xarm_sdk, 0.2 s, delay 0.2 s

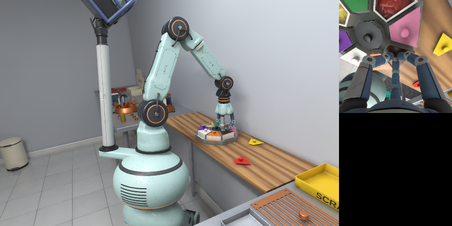R 236 -281 68, 1 -1 -100, -59 -81 0, 10, tips 0 -13 146, 11 7 145, -10 7 146. Camera -854 -420 512, 88 36 -29, 36 -93 -9
arm.set_servo_cartesian([235.8, -281.0, 68.4, -179.9, -0.6, -36.4])
arm.set_gripper_position(58)
arm.move_thumb(0.0, -13.0, 146.1)
arm.move_index(11.4, 6.8, 145.5)
arm.move_middle(-10.4, 6.6, 146.1)

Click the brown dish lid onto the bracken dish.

arm.set_servo_cartesian([236.4, -282.0, 61.4, -179.9, -0.7, -36.4])
arm.set_gripper_position(116)
arm.move_thumb(0.0, -19.2, 146.3)
arm.move_index(16.2, 9.3, 145.9)
arm.move_middle(-15.4, 9.1, 146.5)
